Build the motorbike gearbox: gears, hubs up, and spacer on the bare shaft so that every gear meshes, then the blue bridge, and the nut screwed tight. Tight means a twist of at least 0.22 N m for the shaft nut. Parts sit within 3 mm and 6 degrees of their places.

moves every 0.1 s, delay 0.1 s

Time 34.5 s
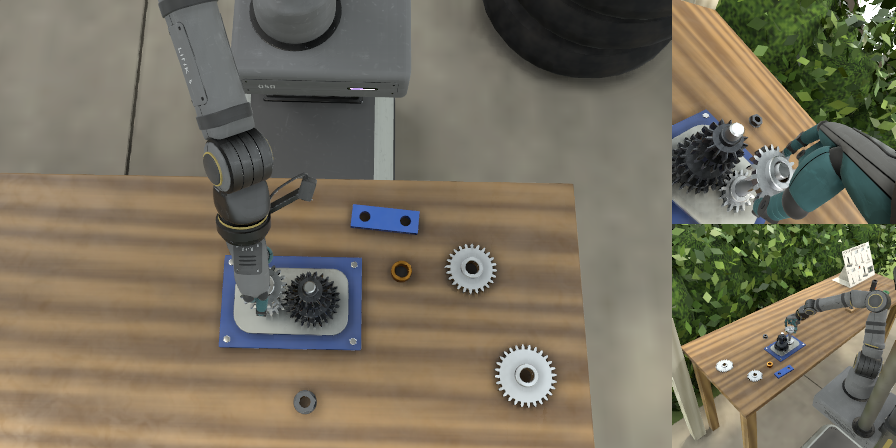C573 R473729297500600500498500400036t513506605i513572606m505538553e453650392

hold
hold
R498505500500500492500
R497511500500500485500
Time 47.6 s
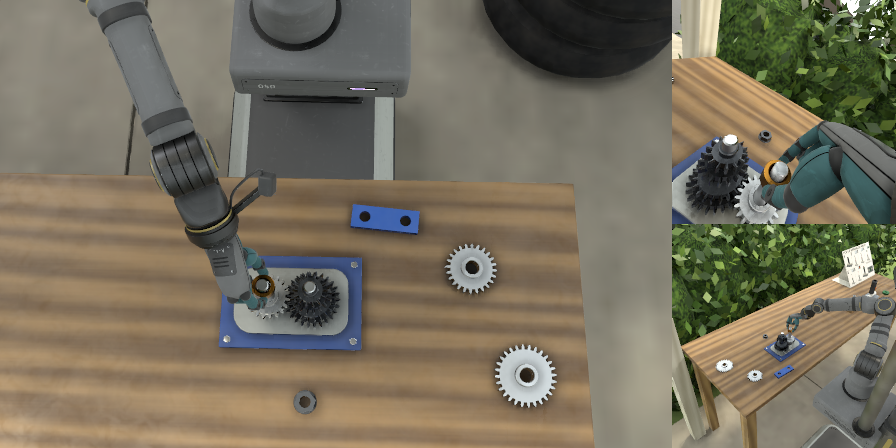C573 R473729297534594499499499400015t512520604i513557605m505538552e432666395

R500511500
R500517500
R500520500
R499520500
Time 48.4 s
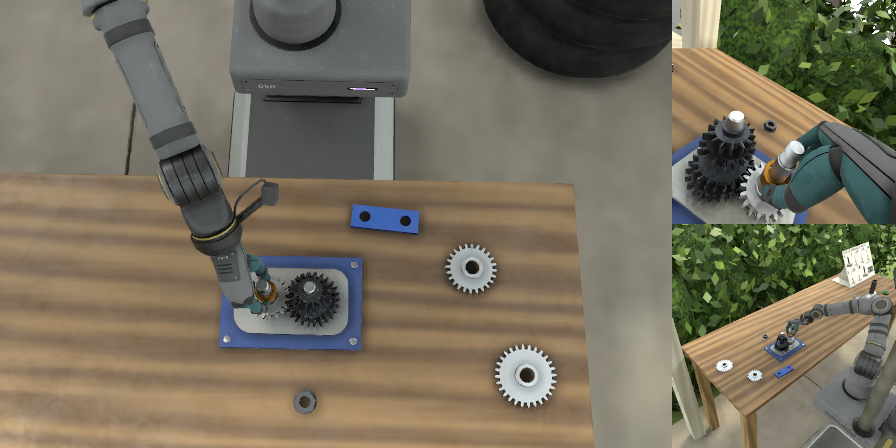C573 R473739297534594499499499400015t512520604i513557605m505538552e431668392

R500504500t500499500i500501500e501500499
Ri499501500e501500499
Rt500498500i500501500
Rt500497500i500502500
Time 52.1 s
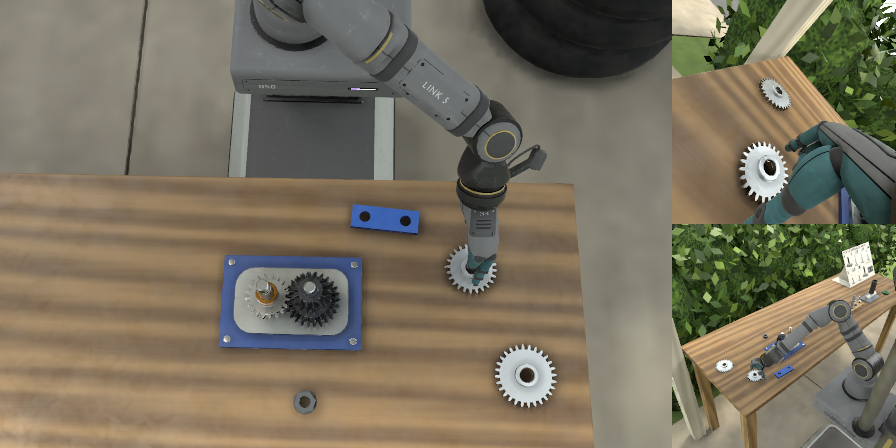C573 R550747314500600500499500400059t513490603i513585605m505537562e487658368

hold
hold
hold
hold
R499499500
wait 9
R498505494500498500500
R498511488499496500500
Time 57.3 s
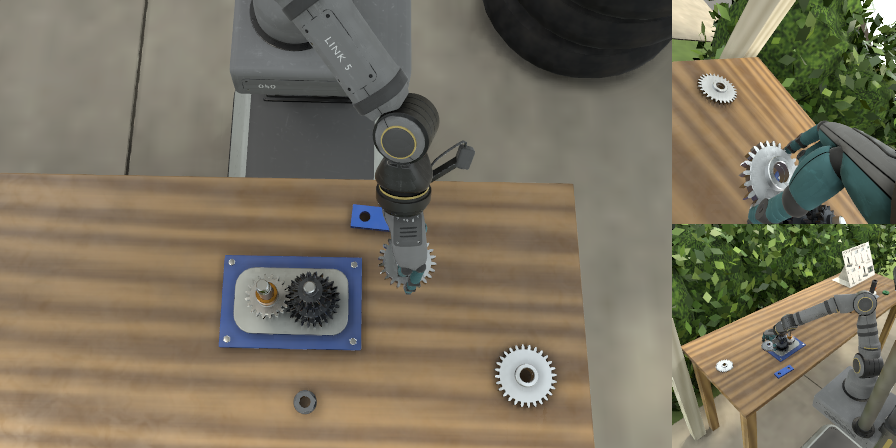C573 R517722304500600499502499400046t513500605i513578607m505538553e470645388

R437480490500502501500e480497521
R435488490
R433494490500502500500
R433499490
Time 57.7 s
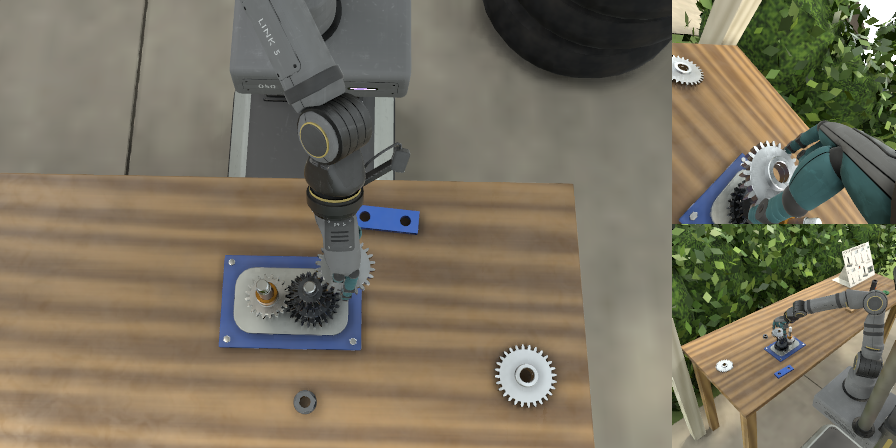C573 R495717300500600499500499400046t513500605i513578607m505538553e462645395

R435503490500502500500
R445505491e472512502
R457506494
R474504496
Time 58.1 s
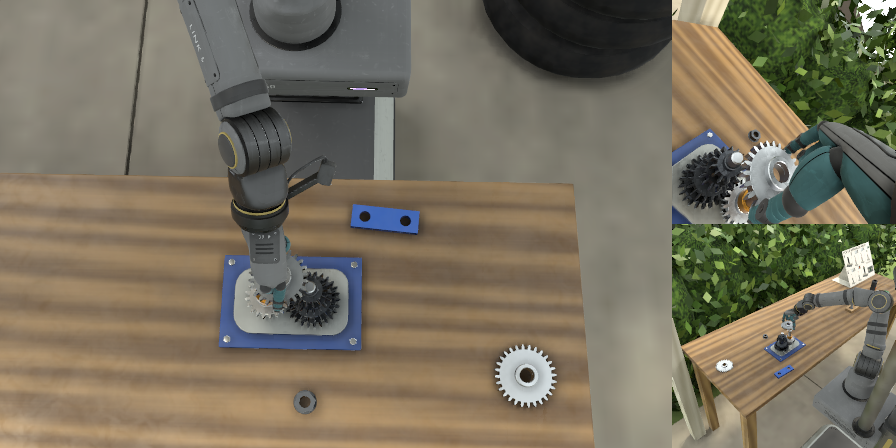C573 R476719297500600499499499400046t513500605i512578607m505538553e453649396

hold
hold
hold
hold
hold
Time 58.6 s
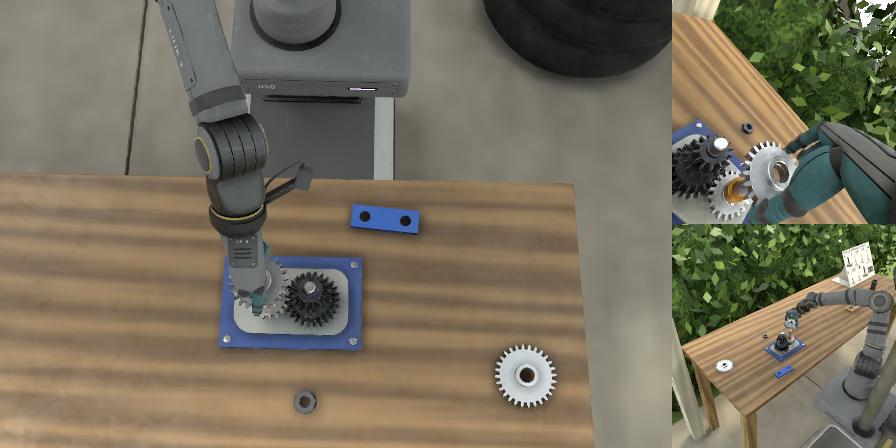C573 R473719296500600499499499400046t513500605i513578607m505538553e451649395

hold
R501500500
hold
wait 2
R500503500500501500500
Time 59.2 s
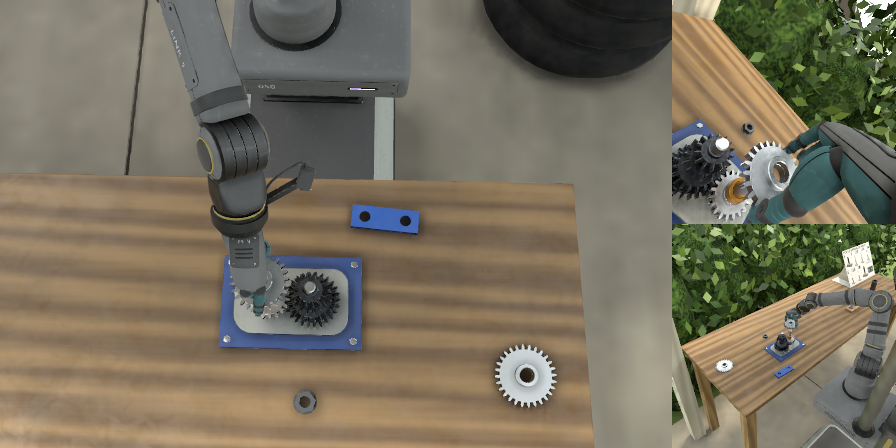C573 R473720296500600499499499400046t513500605i513578607m505538553e452649395

R500507501
R500511501
R500512500
R500512500
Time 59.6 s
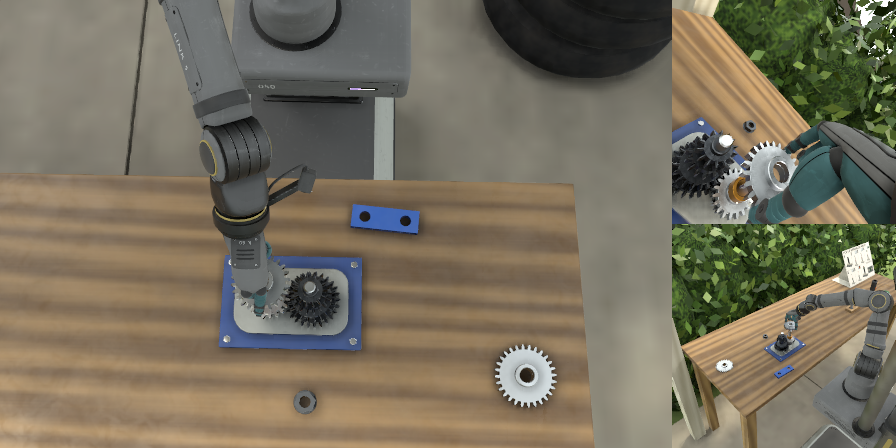C573 R473723297500600500498500400046t513500605i513578607m505538553e452649394

R500513500
R500512500
R500511500
R500509500500500499500
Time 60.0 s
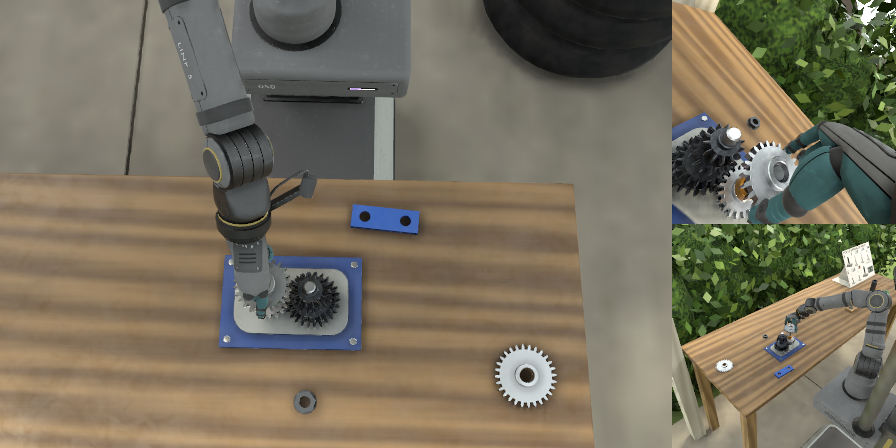C573 R473727297500600500498499400046t513500605i513578607m505538553e453649393

R500508500
hold
R499502500501500499500
hold
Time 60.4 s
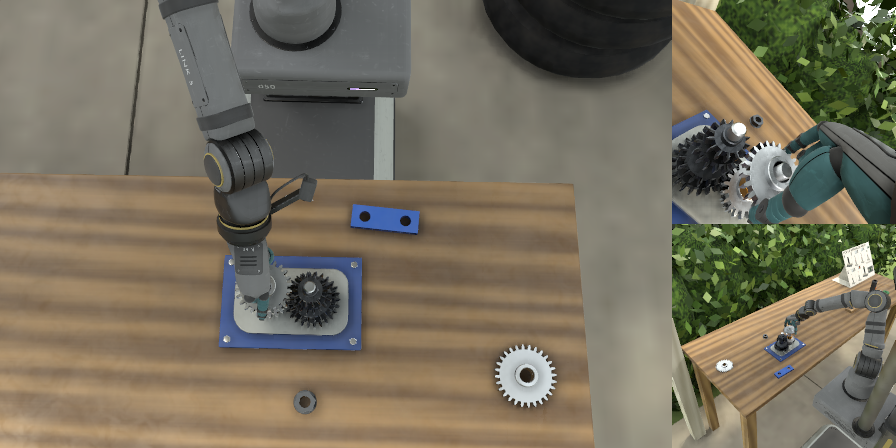C573 R473730297501600500498500400046t513500605i512578607m505538553e453650392

hold
hold
R499503500499501494500
R498508500499501489500
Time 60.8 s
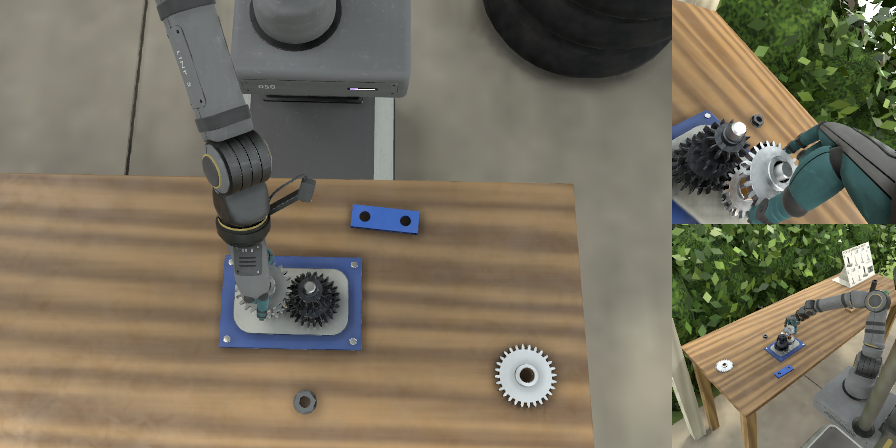C573 R473730297502600500498500400046t513500605i512578607m505538553e452650392

R497511500499500484500
R497512500499500483500
R497511500500500484500
R497510500500500486500
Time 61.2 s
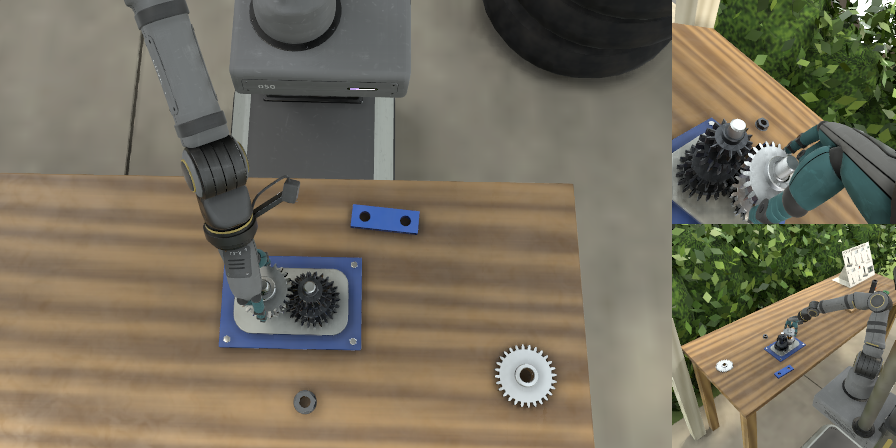C573 R473734297521598499497500400046t512500605i512579607m505538553e442657392

R498509500500500491500
R499508500t501511501i501490501
R499506500500500498500t500504500i500497500
R499504500t500499500i499500500
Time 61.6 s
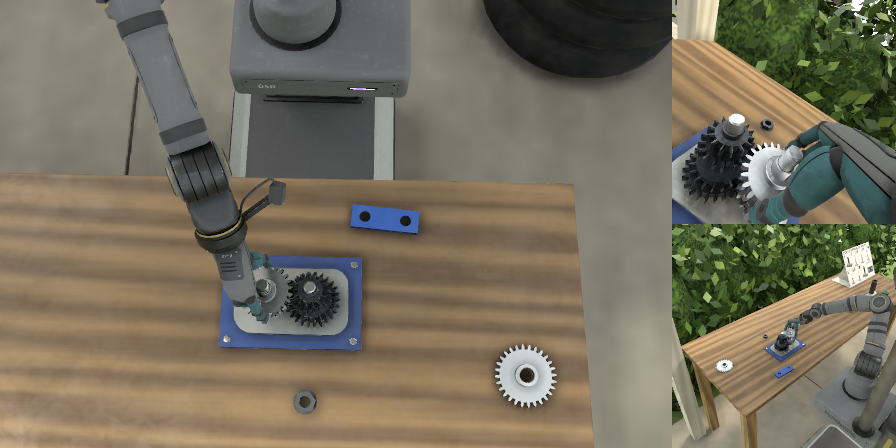C573 R473737297529596499497500400047t512500605i513579606m505538553e438661392

Rt500499500i500501500
Rt500498500i500501500
R500500500t500498500i500501500
Rt500497500i500503499
Rt500497499
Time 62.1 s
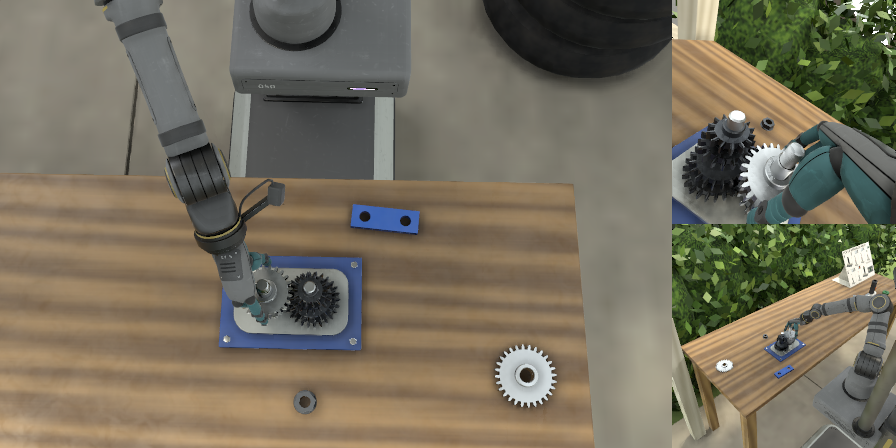C573 R473737297529596499497500400051t513496605i513582606m505538553e438661392

Rt500498500
Ri500502499
Ri500503499
Rt500501500
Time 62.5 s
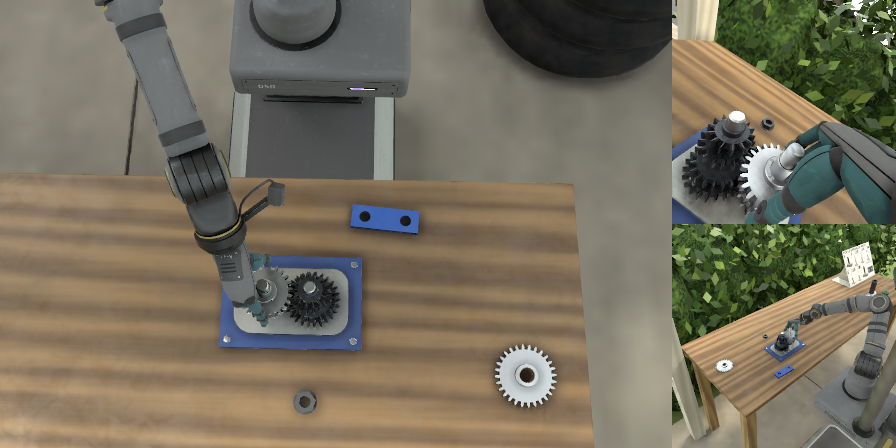C573 R473737297529596499497500400053t513495605i513583606m505538553e438661392

hold
Ri500503499
hold
Rt500502500i500502499m500499509
Rt500506501i500496501m500499508
Rt500510502i500492502m500499504
Rt500498500i500502499m500500503
hold
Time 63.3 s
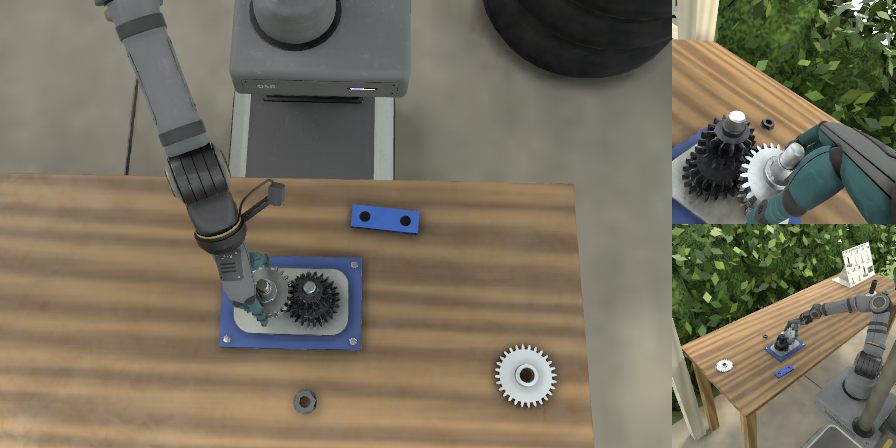C573 R473737297529596499497500400049t513498605i513581606m505537560e438661392

Rt500500499i500502500
Rt500507501i500496501m500500499
Rt500513502i500489502m500500497
Rt500512502m500500498
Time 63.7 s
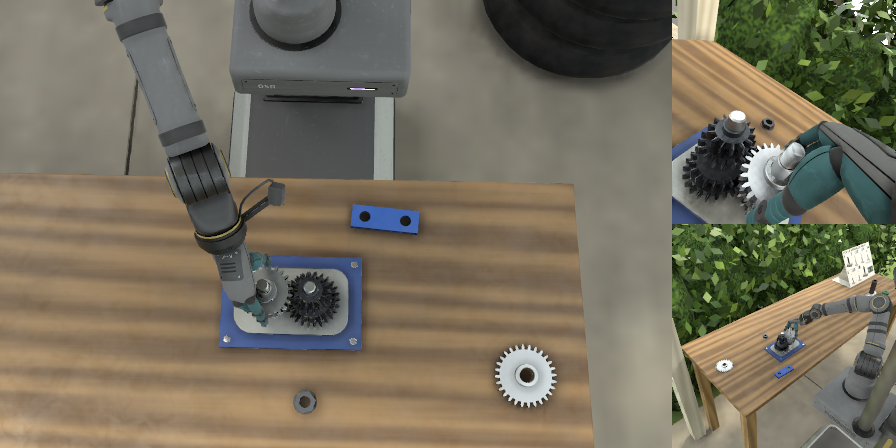C573 R473737297529596499497500400049t513498605i513582606m505537561e438661392

Rt500504501i500496501m500500501
Rt500498499i500502499
Rt500497499i500503499
Rt500497499i500503499
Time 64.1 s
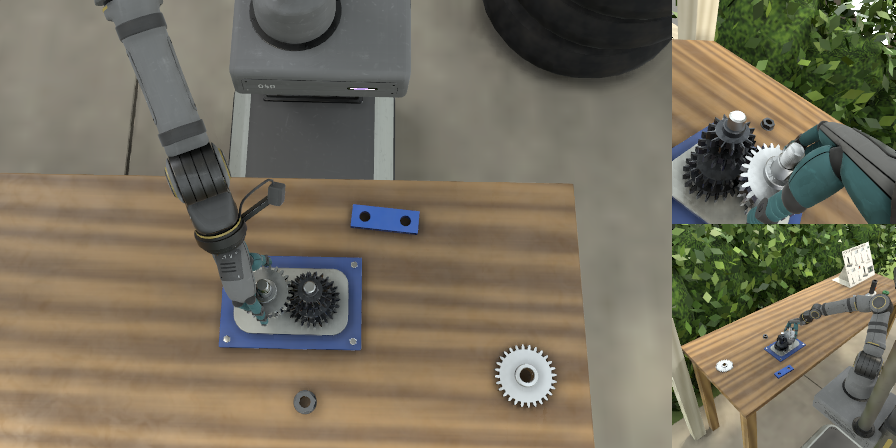C573 R473737297529596499497500400050t513497605i513582606m505536561e438661392

Rt500496500i500504499
hold
Ri500505499
hold
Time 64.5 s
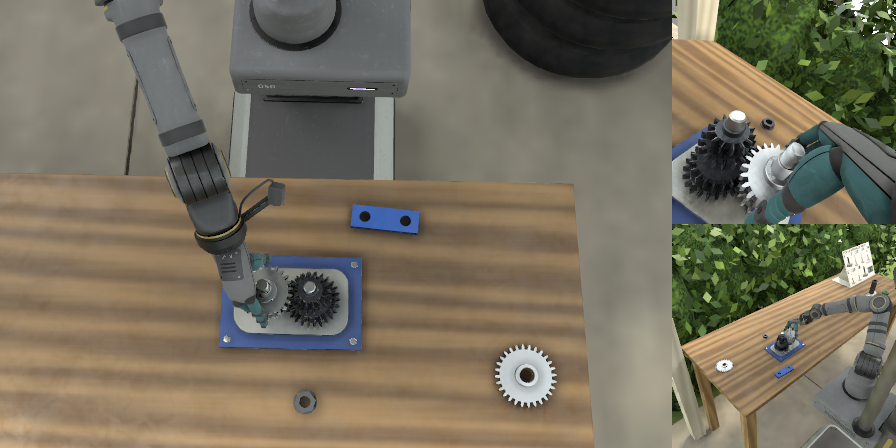C573 R473737297529596499497500400056t513493604i513586605m505537561e438661392

Ri501500500
Ri500499500
hold
Ri500502500
Ri500503499
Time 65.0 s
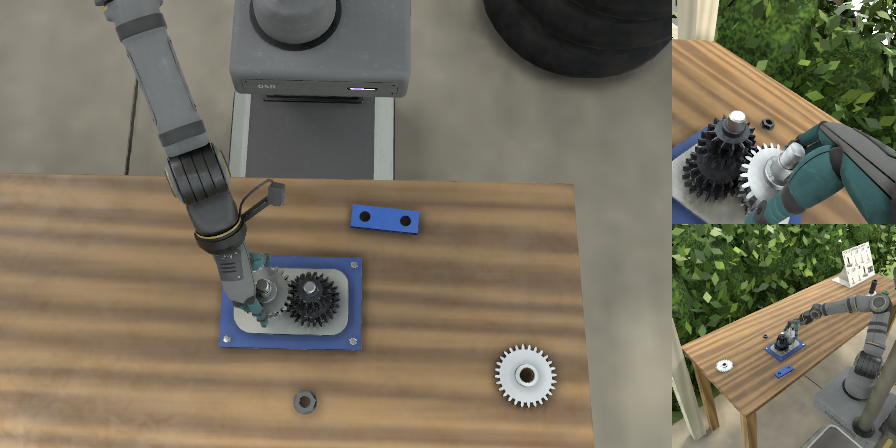C573 R473737297529596499497500400054t513493604i513583606m505537561e438661392

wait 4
Ri500499500
hold
hold
hold
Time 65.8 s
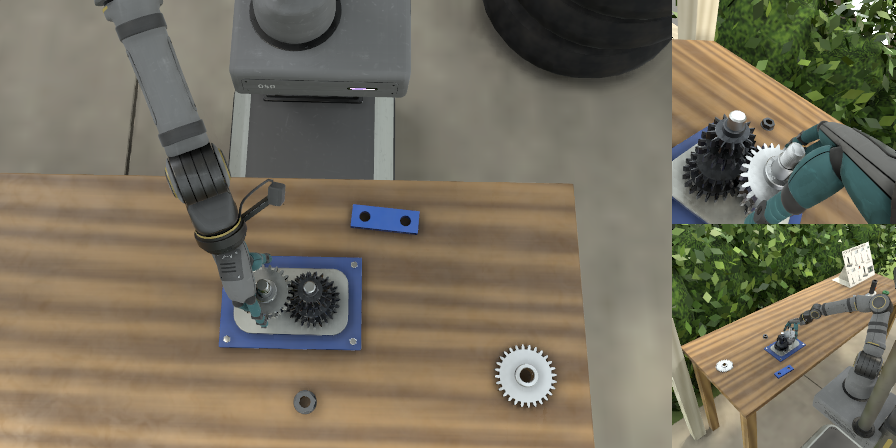C573 R473737297529596499497500400055t513493604i513585605m505537561e438661392

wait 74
R492490500
R486480500t500501501i500499501e489506512
R490471497500499501500t500497499i500502500
R504468495500497502500i500503499m500500501
R526470490500496503500i500503499
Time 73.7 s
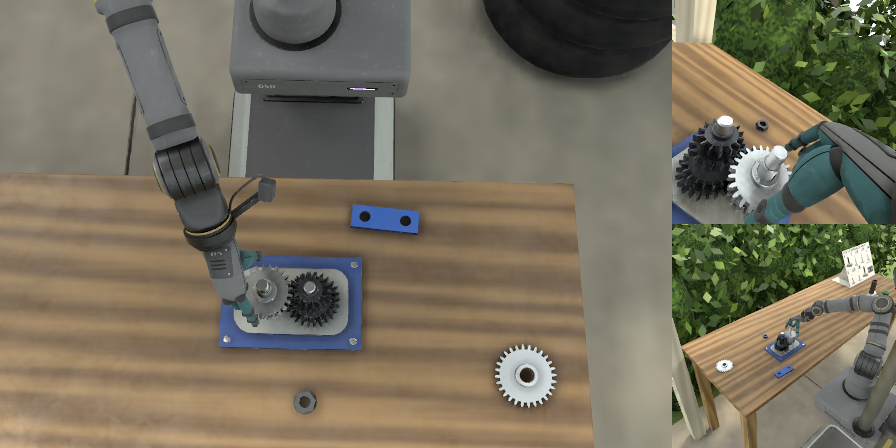C573 R470731296529596500498500400056t513492604i513586605m505537561e435662395

R545475488500495504500t500498499
R557478485500494505500i500503499
R562481485500493505500e530489473
R562484484499493505500e530493472
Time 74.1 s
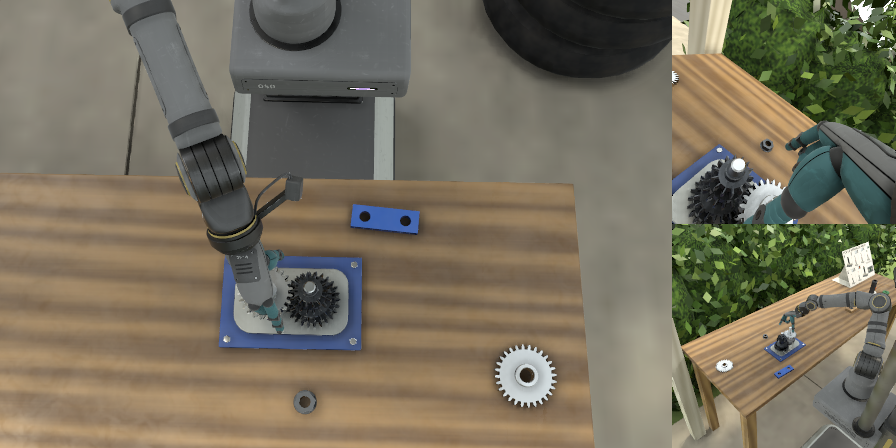C573 R484722292524597501504500400060t513490603i513587604m505537562e444657388

R562489485499494504500e530496471
R563494485499494505500e533499469
R563500485499494505500
R562508485499494505500
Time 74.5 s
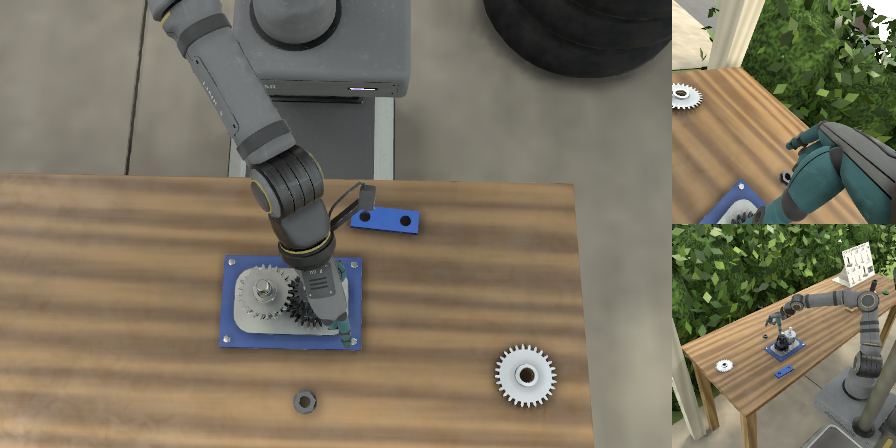C573 R505719287518598503512500401060t513490603i513588604m505537562e455657377

R560516485498494504500
R558523486498494504500
R556528487498493505500e535521467
R556531487498493505500
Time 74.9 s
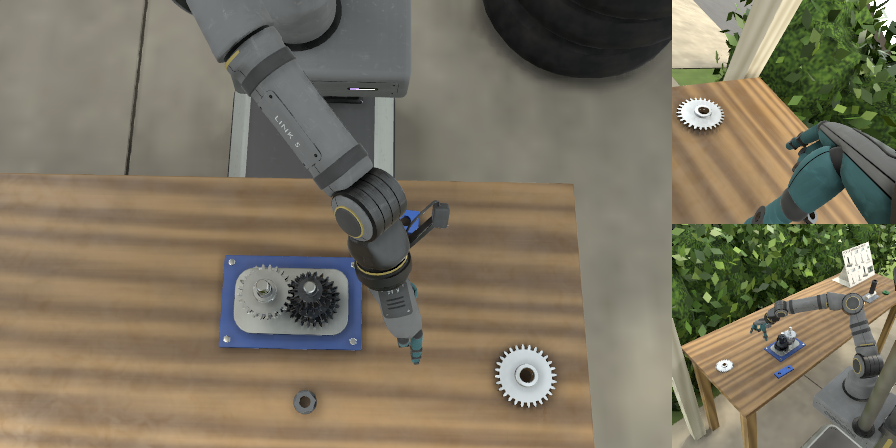C573 R526725283512599502519500402060t513490603i513588604m505537562e467661366

R555533487498493505500
R555533486498494505500
R555533487498494504500
R555532487498494504500
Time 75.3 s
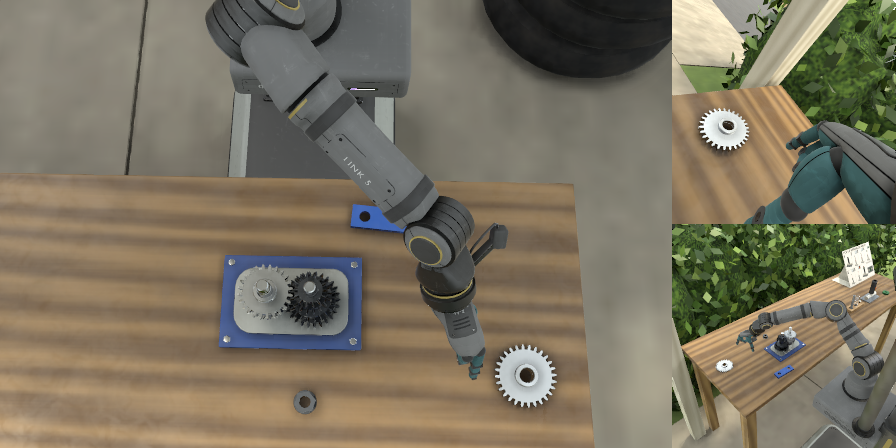C573 R545735278506600502527500404060t513490603i513588604m505537562e482672357

R553531487498494504500
R544526489498495504500
R533521491499496503500
R519512495
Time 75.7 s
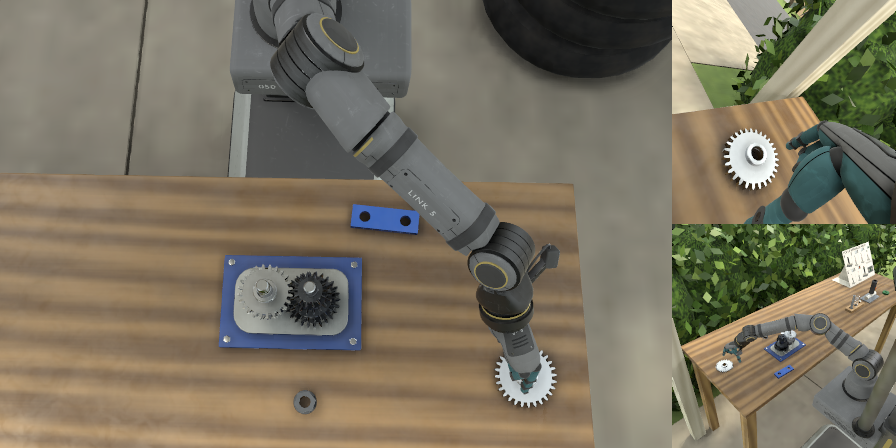C573 R562745274501600501533500406060t513490603i513588604m505537562e497685353

hold
R501501499499500500500
hold
hold
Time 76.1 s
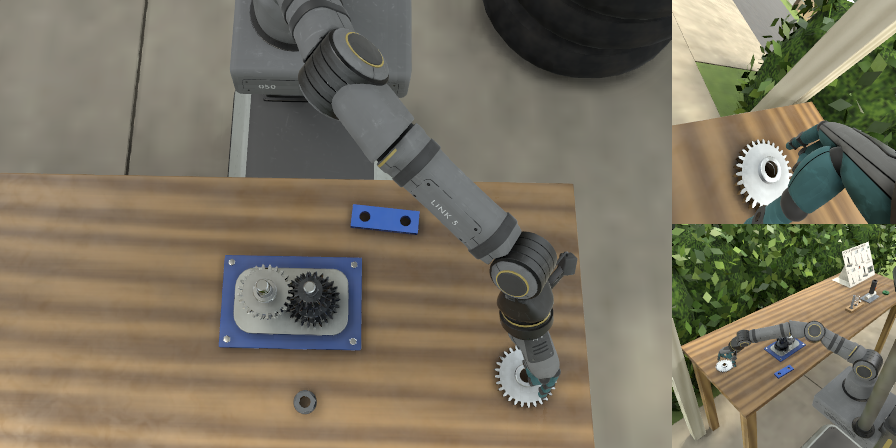C573 R566748274500600500534500406060t513490603i513588604m505537562e500687353

hold
hold
R498499500
R497499500
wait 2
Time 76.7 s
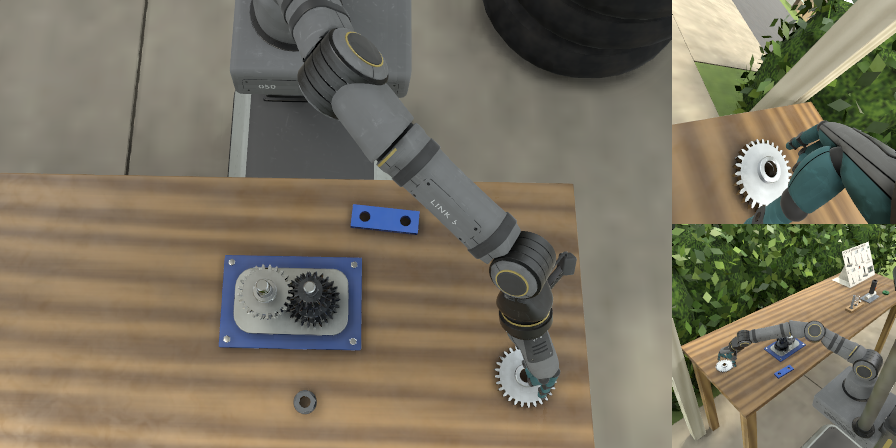C573 R565747273500600500534500406060t513490603i513588604m505537562e500687353

hold
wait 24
R501505495
R503511490500499500500
R504515488
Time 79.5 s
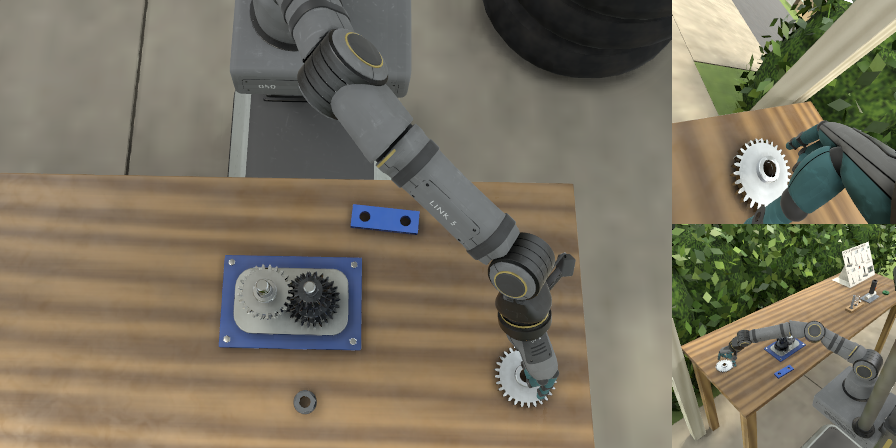C573 R566749272500600500535500406060t513490603i513588604m505537562e501689353

R503515489
R501513494
R500511497
R499509499
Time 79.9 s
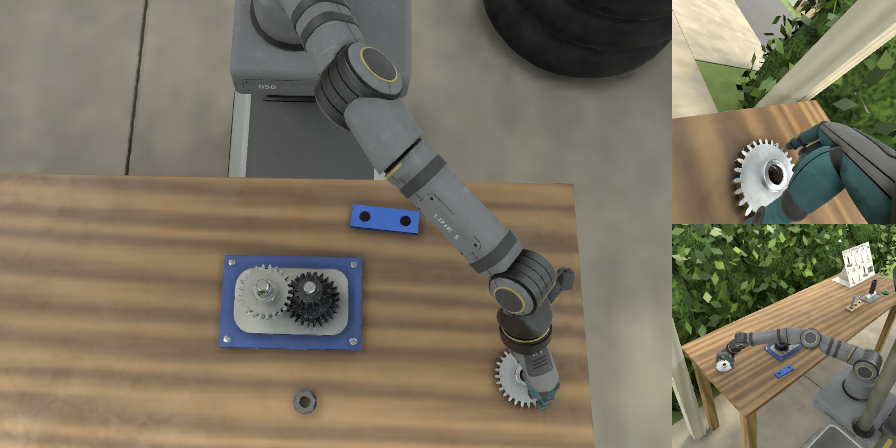C573 R567754269500600500535500406060t513490603i513588604m505537562e505696353

R499509499
R499506500
R499504500
hold
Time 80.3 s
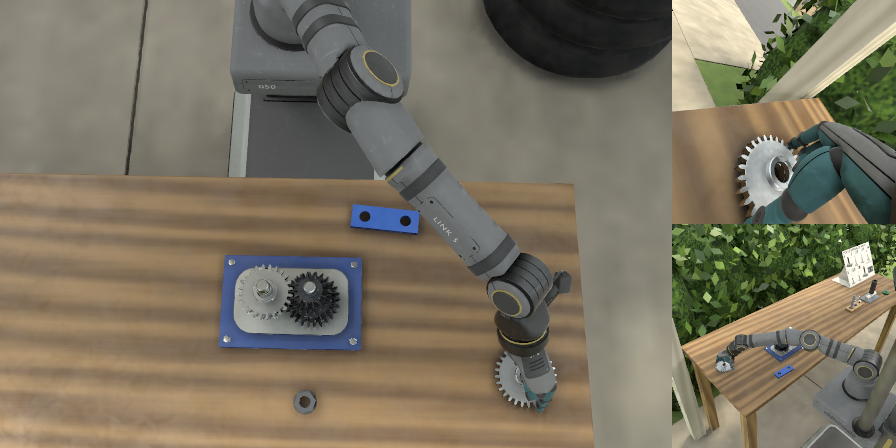C573 R567756269500600500535500406061t513490603i513589604m505537562e505697353

hold
hold
Rt500510502i500495502
hold
Rt500505501
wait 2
Ri500498501
Rt500514503i500490503m500500499
Rt501526502i501478504m500500497
Rt501536500i501469503
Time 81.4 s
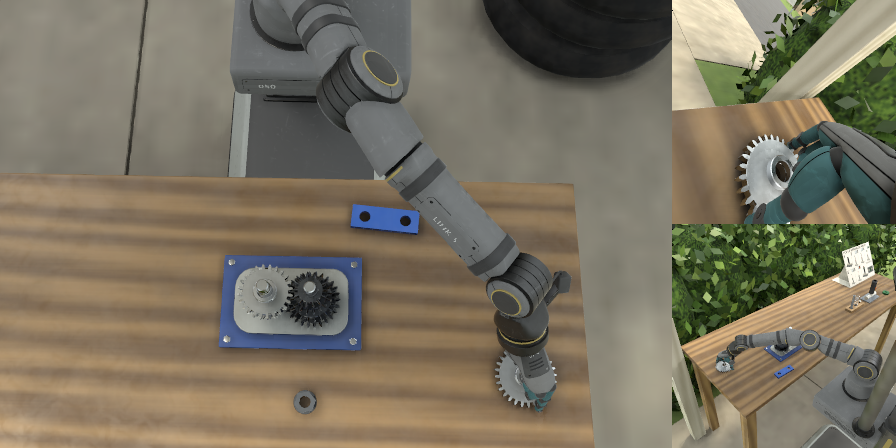C573 R567756269500600500535500406055t513494604i512587605m505537561e505697353

Ri501469503m500500497
Rt501535498i501469502m500500497
hold
Rm500500497
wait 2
Rm500500498
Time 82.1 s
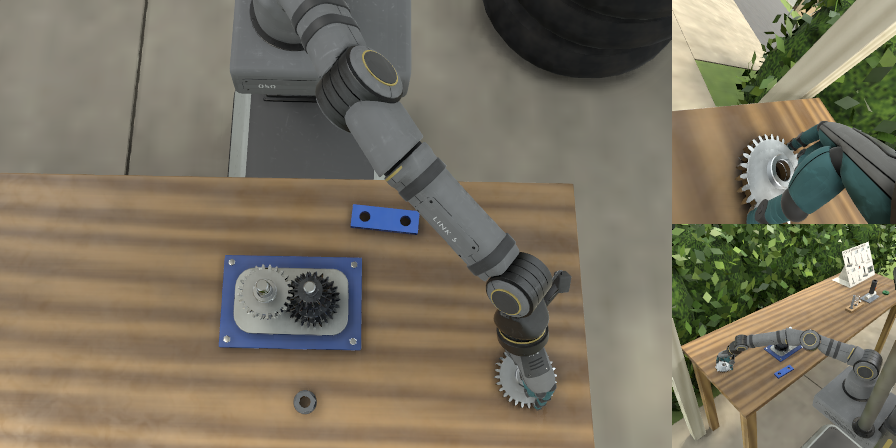C573 R567756269500600500535500406052t513497604i512585605m505537555e505697353

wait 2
R499499500m500501498
hold
R499497500
R499494499
R499490499
R499485500
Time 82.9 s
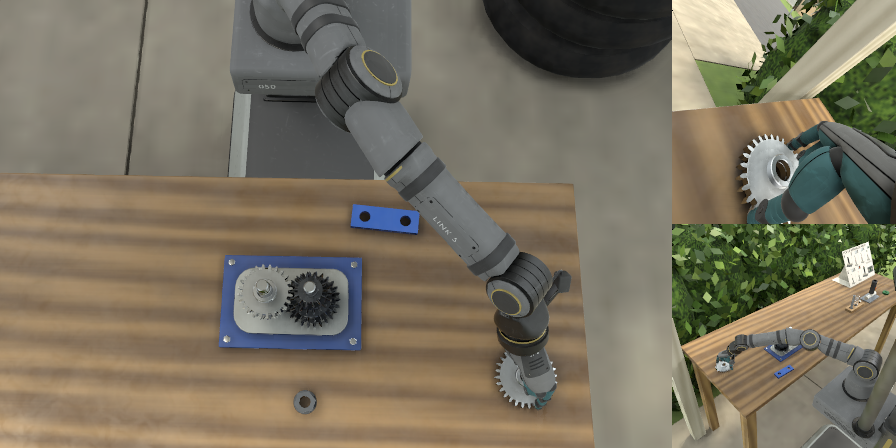C573 R567756269500600500535500406051t513498604i513585605m505538553e505696353

R497476501t502533498i502469502
R493468502e489483499
R482461505500502500500
R469458510500504500500
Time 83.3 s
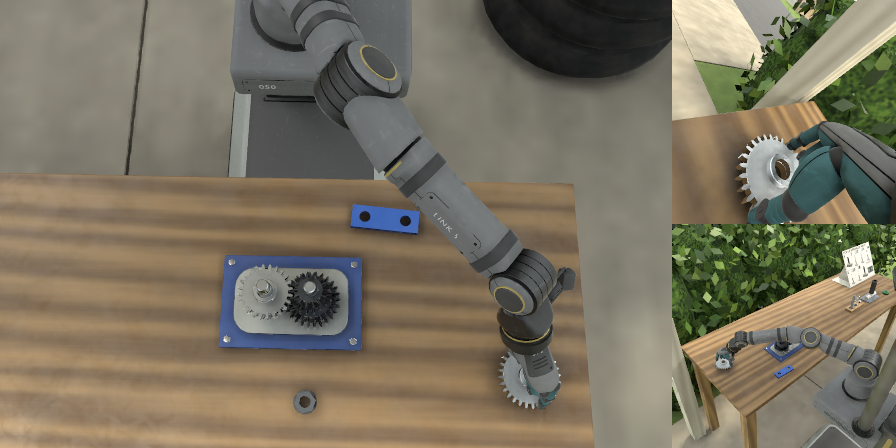C573 R566748269500600500535500406051t513498604i514585605m505538553e502691352

R456459514500505500500
R448462517500506500500
R444465518500507500500
R443466518500507500500e455458522
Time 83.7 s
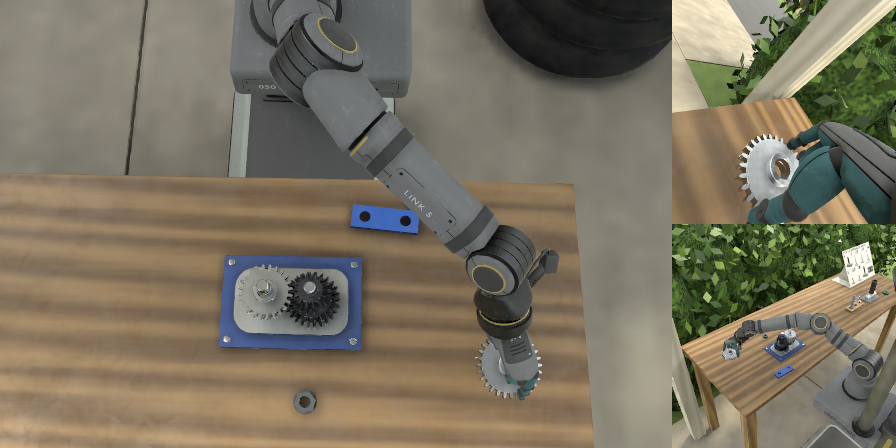C573 R552736273500600499530499404051t513498604i514585605m505538553e486674356

R443466518501507500500
R442467518501507500500
R442470518501507500500
R441473519501507500500
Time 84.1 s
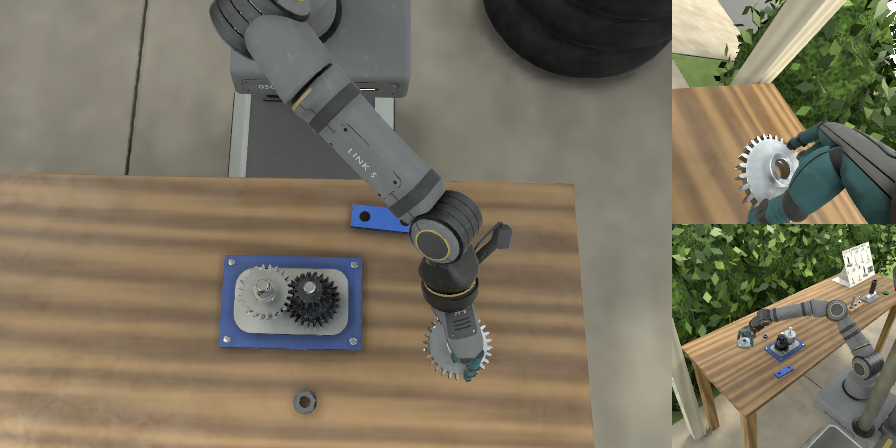C573 R533725279500600499522499402051t513498604i514585605m505538553e473661365

R441478519501507500500e471475535
R439483519501507500500e473478536
R438489519501507500500e476481536
R437493519500507500500e479483537
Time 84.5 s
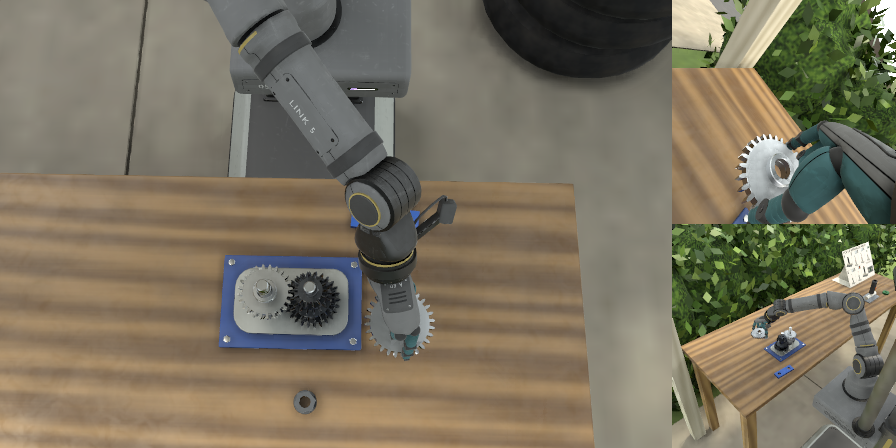C573 R513718285500600499514499401051t513498604i514585605m505538553e463653377

R436496520500507500500e481486536
R436499520500507500500e483489535
R437502519501507500500e485492532
R439504518501507500500t503533498i499468502e486495528
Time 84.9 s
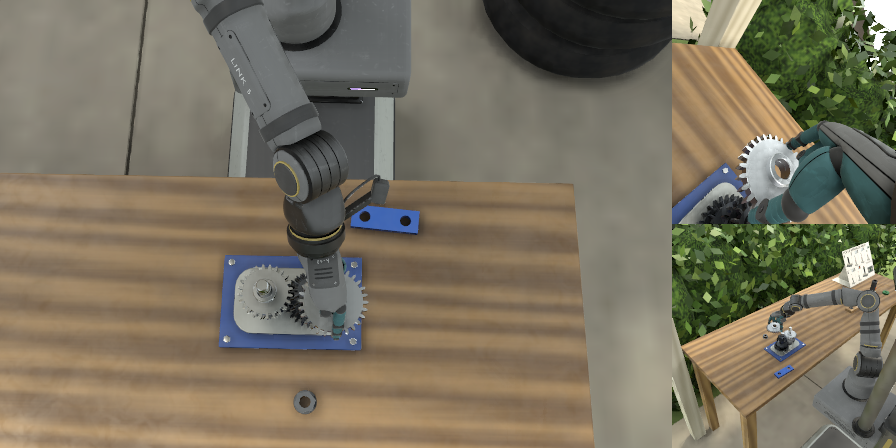C573 R491717292500600499506499400051t513498604i514585605m505538553e457649389

R449505515501506500500e488497523
R461504512500505501500e491499517
R478503507t501533498i502468502e495500509
R489501503e498500504
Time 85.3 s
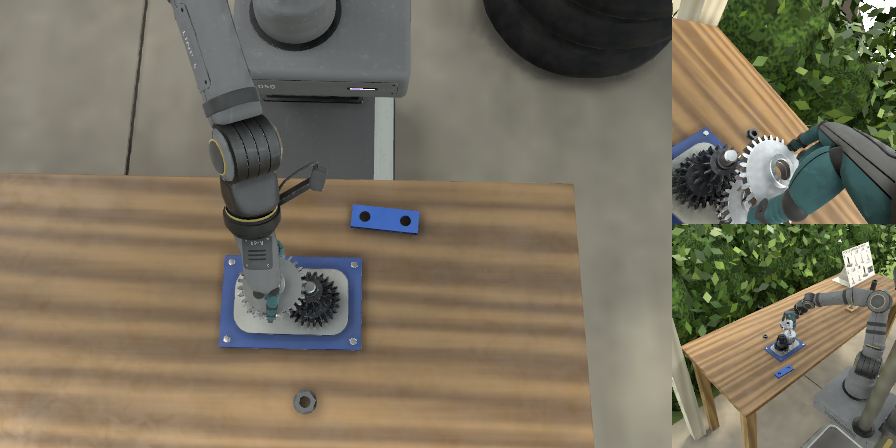C573 R475719297500600499499499400051t514498604i512585605m505538553e454648396

R497499501e499500501
hold
hold
hold
